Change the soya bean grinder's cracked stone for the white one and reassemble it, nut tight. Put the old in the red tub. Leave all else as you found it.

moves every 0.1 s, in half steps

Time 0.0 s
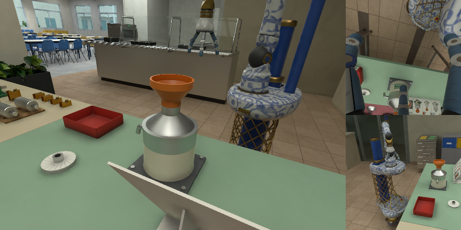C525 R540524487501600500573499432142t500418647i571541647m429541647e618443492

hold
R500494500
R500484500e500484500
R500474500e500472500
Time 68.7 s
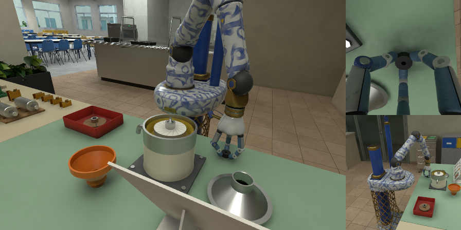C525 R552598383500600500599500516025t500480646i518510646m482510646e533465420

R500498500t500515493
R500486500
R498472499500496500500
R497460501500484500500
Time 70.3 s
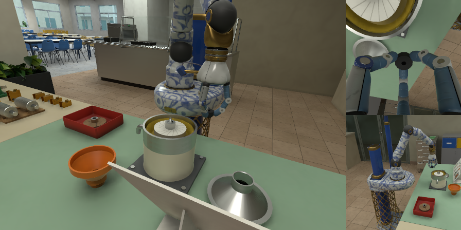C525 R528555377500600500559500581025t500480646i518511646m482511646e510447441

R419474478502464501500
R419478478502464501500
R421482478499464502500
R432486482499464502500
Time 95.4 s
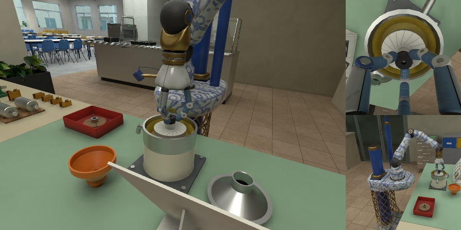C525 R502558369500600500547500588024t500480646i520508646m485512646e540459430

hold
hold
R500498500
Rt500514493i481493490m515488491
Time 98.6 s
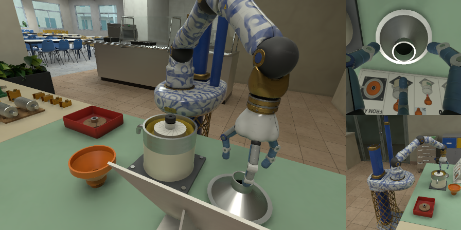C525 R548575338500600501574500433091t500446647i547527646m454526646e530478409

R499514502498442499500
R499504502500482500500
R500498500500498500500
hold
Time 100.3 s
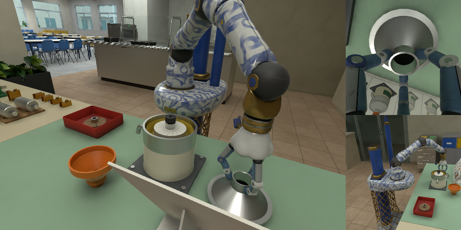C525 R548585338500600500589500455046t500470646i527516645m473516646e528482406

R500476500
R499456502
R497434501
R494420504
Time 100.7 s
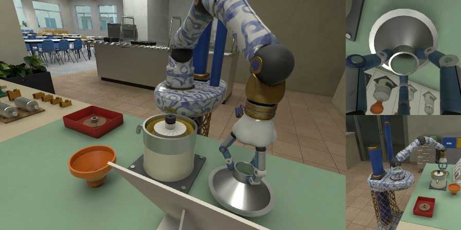C525 R548575338500600500589499455046t500470646i527516645m473517646e528478408

R489404507e496456530
R484396512
R476392515
R468396521
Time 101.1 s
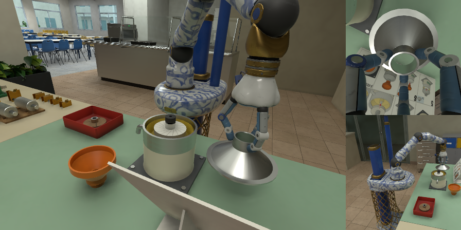C525 R545557340501600500589499455046t500470646i527516645m473517646e526468415

R455402529i469484483m530480482
R443412538
R432426547
R422440552
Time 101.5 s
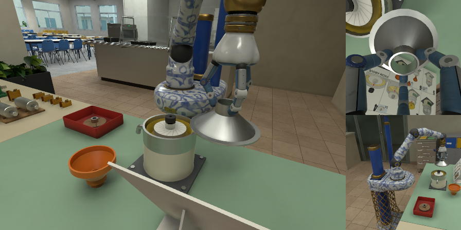C525 R532537349501600499589499455046t500470646i527516645m473516646e519457426

R414456558
R409472561
R409484561
R411494560
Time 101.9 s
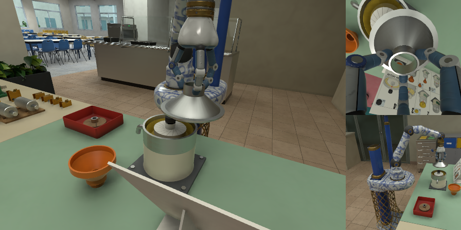C525 R513532362501600499589499455046t500470646i527517645m473516646e512448439

R422508552
R441524540
R463542524
R481552513
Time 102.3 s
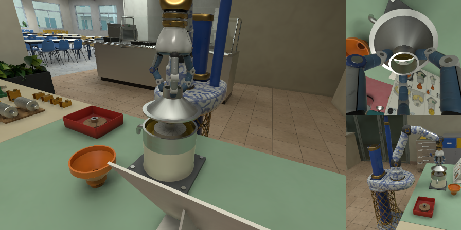C525 R502537368501600500589499455046t500470646i526517645m473516646e509446444

R494548504
R499534502i470482483m532482482
R500516500
R500504500
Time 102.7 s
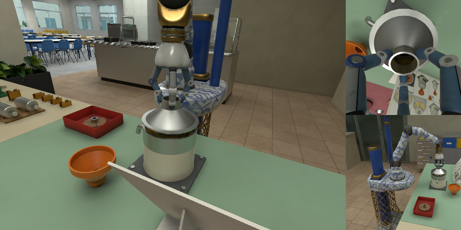C525 R502545369501600500589499455046t500470646i527516645m473517646e508447442

hold
hold
R499500502499500502500
R499504502
R502508501
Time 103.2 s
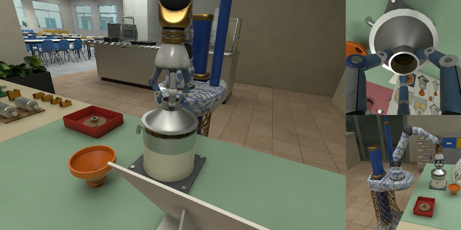C525 R502546369500600500589500455046t500470646i527516645m473517646e508447442

R500510500
R500510500
R500508500
R500508500
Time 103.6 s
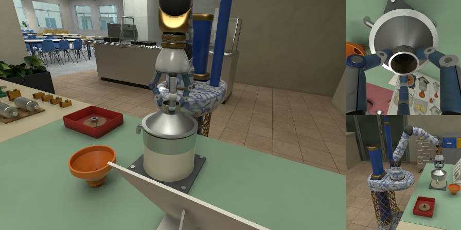C525 R502549369500600500589500455046t500470646i527516645m473517646e508447440

R500508500i469484483m531480482
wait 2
R500500500
hold
R500502500t500518493i476487489m524485488
R500500500t500506498i491495497m509495497
Rt500499500i500500501m500500501
Rt500499500i501501500m499500500
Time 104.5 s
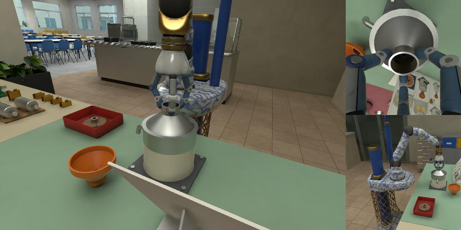C525 R502550369500600500589500455049t500468646i528517646m472517646e508448440

R500496500t500499500i501501500m499501500
R500484500t500498500i501501500m499501500
R500470500t500494500i505503500m496502500
R496452501t500487500i510505500m490505500
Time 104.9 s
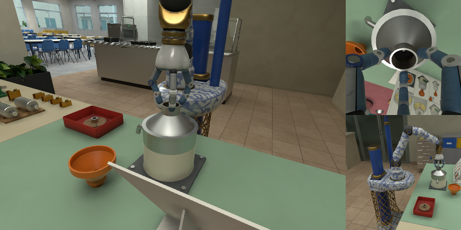C525 R502545369500600500589500455057t500463646i532519646m469519646e508447441

R490442497t500484500i514508500m486508500
R474450489t500482500i516509500m484509500
R454462481t500483500i517509500m483509500
R430480471t500483500i517509500m483509500
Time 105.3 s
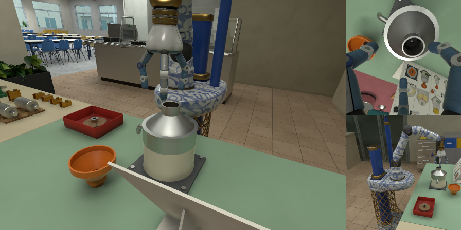C525 R495536366500600500589500455101t500441646i551529647m449529647e507446443

R412496465t500483500i516509500m484509500e478522459
R405510461t500483500i516509500m484509500
R404520460t500487501i512507500m487507500
R404530460t500492501i507504500
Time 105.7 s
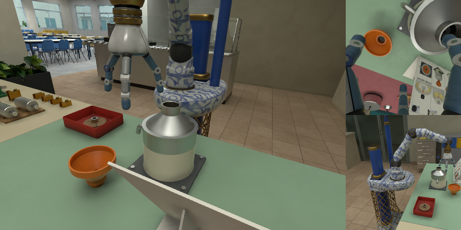C525 R475538358501600500589500455142t500420647i570540647m430540647e501452433

R407540463t500496500
R416554467499500502500
R426566470
R439580474
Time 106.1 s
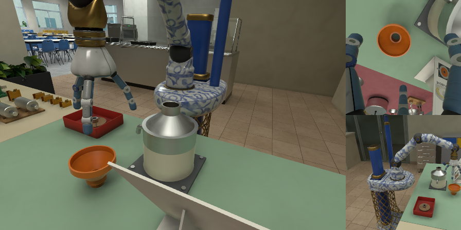C525 R458550351501600501589500455142t500418647i571541647m428541647e491463422

R454590481
R470590488
R483584493
R493568496
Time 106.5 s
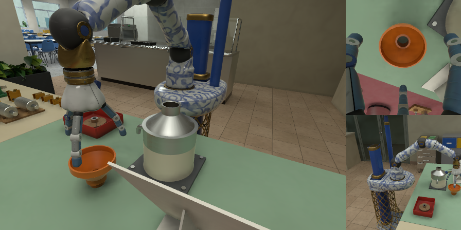C525 R452568348500600501589500455142t500418647i571541647m429541647e485473415

R497548497
R498526499
hold
hold
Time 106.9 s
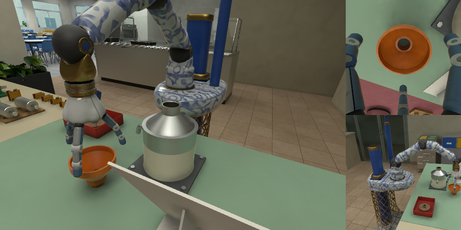C525 R452573348500600500589500455142t500418647i571541647m429541647e484476414

hold
R502510501t500506500i495497500m505498500
R502522501t500512500i490495500m510495500
R500530500t500512500i490495500m510495500
R500530500t500509499i491495499m509495499
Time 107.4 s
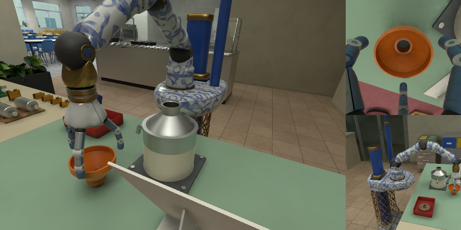C525 R452577348500600500589500455127t500429647i562536647m438536647e484477413

R500524500t500506500i491494500m509495500
R500516500t500505500i497498500m508495500
Rt500505500i496497500m504498500
Rt500501500i498499500m501500500
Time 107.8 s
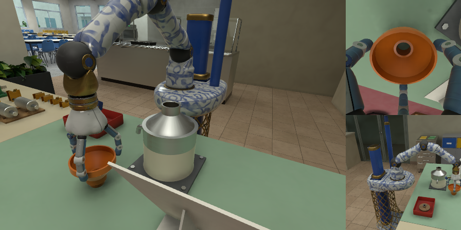C525 R452581348500600500589500455112t500435647i556532647m445532647e483479412

Rt500501502i489494501m509495501
Rt500509502i481489500m518489500
Rt500515501i476486499m524486499
Ri477488499
hold
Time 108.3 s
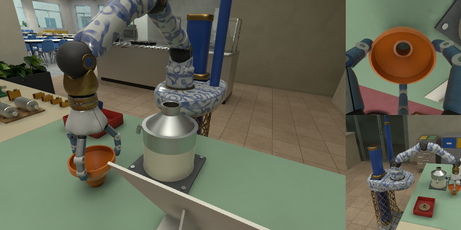C525 R452581348500600500589500455109t500435647i553530647m446530647e483479412

R500498500
R500482500
R502462501
R506438502
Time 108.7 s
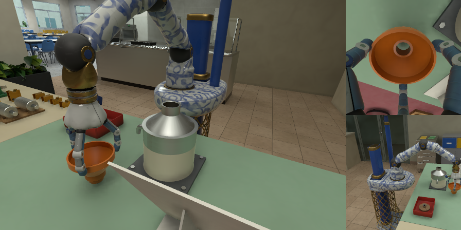C525 R452576348500600500589500455109t500435647i553530647m446530647e484477413

R509420505
R517404507
R526394511e530450531
R539394517
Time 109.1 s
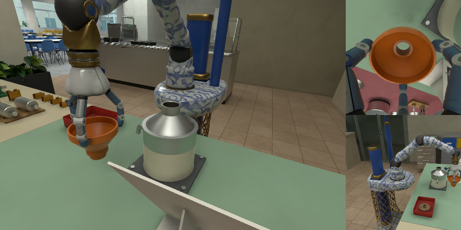C525 R456555350500600499589500455109t500435647i553530647m446530647e488468419

R548398520
R559404525
R570410529
R579422534
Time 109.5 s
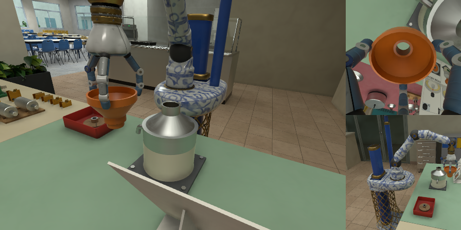C525 R467538354499600499589500455109t500435647i553530647m446530647e496456429

R585432536m522486499
R591438538
R595444539
R593454538
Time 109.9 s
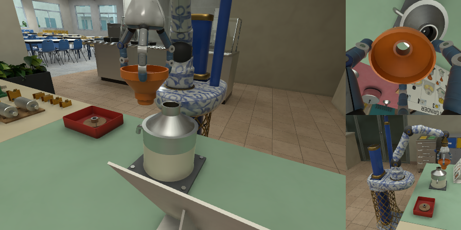C525 R488523363499600499589500455109t500435647i553530647m446530647e504447441

R585466536
R569486529
R550504520
R528522511
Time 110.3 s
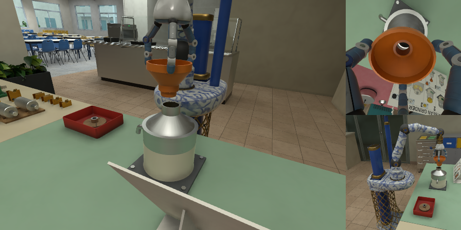C525 R501521369499600500589501455109t500435647i553530647m446530647e509444448

R511530504501500498500
R502522501i479488499m523487499
hold
hold
hold
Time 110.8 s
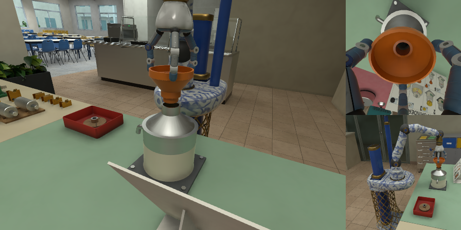C525 R502525369500600500589500455109t500435647i553530647m446530647e509444448

hold
R503502499
R503506497
R503508499
R500510500
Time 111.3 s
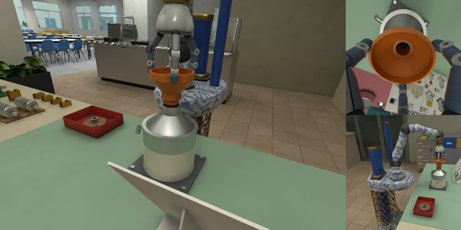C525 R502526369500600500589500455109t500435647i553529647m446530647e509444447

R500510500
R500512500
R500512500
R500510500
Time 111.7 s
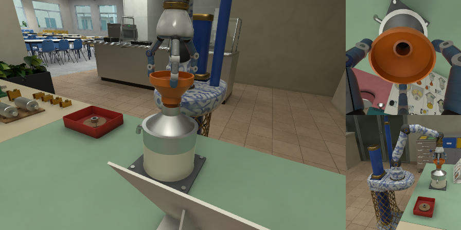C525 R502529369500600500589500455109t500435647i553529647m446530647e509444447

R500510500
R500510500
R500510500
R500510500i479487499
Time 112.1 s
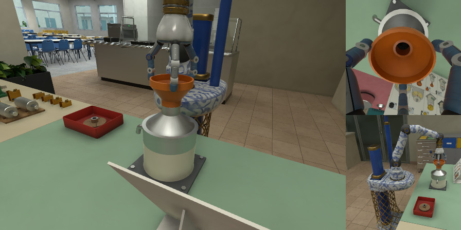C525 R502531369500600500589500455109t500435647i553529647m446530647e509445446

hold
R500498500
hold
hold
R499500502
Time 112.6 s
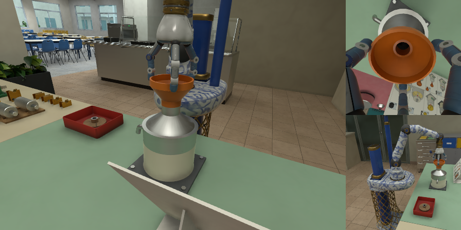C525 R502531369500600500589500455109t500435647i553529647m446530647e509445446

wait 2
R500498500t500512501i483490500m517489500
Rt500504501i493496501m507496501
Rt500499500i501500500m500501500
R500496500t500499500i501501500m499501500
R500482500t500499500i501501500m499501500
R499464502t500498500i501501500m498501500
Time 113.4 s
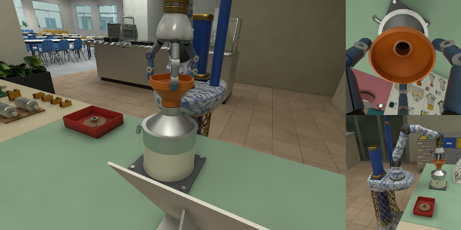C525 R502530369500600500589500455114t500432647i555530647m445531647e509445447

R504446506t500496500i505503500m495502500
R513436513t500492500i509506500m491505500
R531438527t500488500i513509500m488508500
R550448546t500490499i511508499m489507499
